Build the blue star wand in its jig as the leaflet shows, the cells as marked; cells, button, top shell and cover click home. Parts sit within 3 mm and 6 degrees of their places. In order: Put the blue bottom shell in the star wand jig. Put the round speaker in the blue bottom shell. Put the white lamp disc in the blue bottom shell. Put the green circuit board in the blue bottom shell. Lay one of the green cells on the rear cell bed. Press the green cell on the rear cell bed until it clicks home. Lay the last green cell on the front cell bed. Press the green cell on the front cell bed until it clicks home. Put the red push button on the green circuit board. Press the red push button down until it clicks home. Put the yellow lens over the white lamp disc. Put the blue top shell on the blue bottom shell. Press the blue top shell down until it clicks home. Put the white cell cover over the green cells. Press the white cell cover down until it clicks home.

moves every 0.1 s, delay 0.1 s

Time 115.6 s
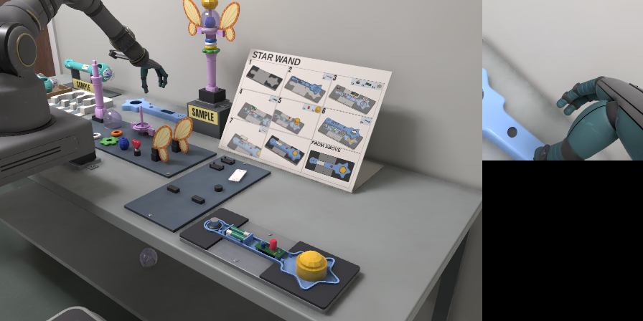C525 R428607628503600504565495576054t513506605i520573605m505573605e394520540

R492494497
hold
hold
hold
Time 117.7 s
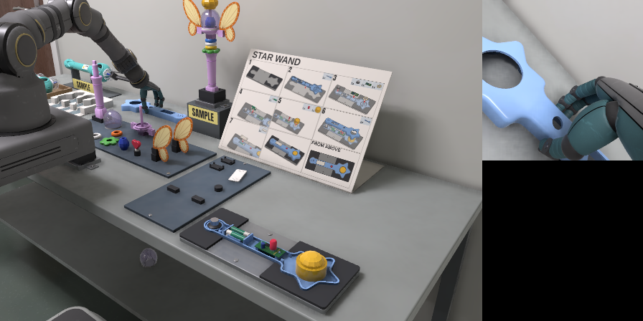C525 R426628631500600500563500578034t513515605i520562606m505562606e397537545

Rt501517496i499494498m500494497
Rt502521495i499490498m500491497
Rt502518495m500491497
Rt502520495i499488498m500489497
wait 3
R501485500
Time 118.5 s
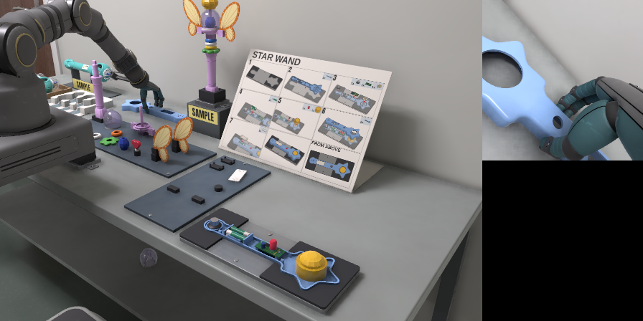C525 R426628631500600500563500578031t513518604i520561605m506561605e397537545

R501470500
R501452500
R500442499
R500435499
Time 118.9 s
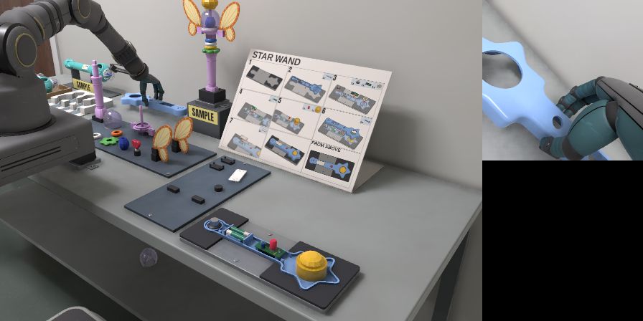C525 R426616631500600500563500578031t513517604i520561605m506561605e397527543

R501434497
R502439487500505500500
R504449473500511500500
R505467456499518500500
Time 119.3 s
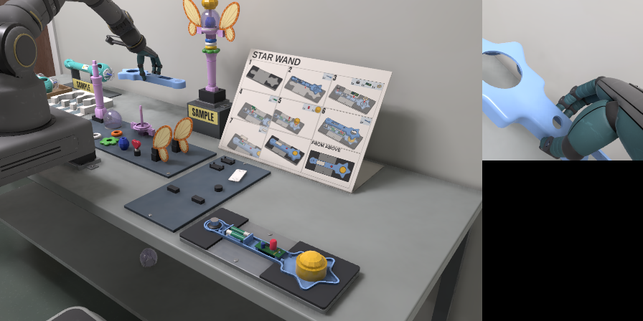C525 R426594628500600500565500576031t513517604i520561605m506561605e396511536

R508484443499523501500
R509496435499527501500
R509500433500528500500e482471475
R509500433500528500500e484475475
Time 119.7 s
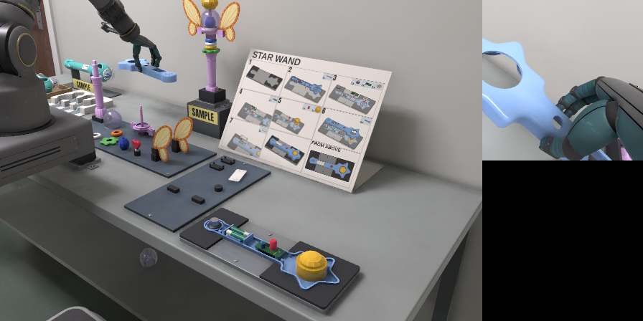C525 R428588608499600500584501555031t513517604i520561605m506561605e388498526

R509500433499528500500e488478476
R509500433499528500500e490481476
R509501433499528500500
R509501433499528500500
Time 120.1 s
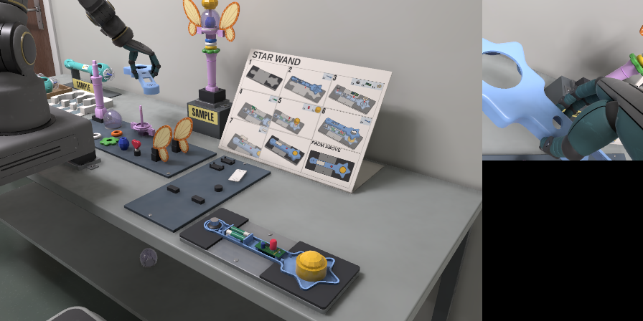C525 R431587584499600501597500523031t513517604i520561605m506561605e384490517

R510501433499528500500
R510500434499528500500
R510500434499528500500
R511500434499528500500
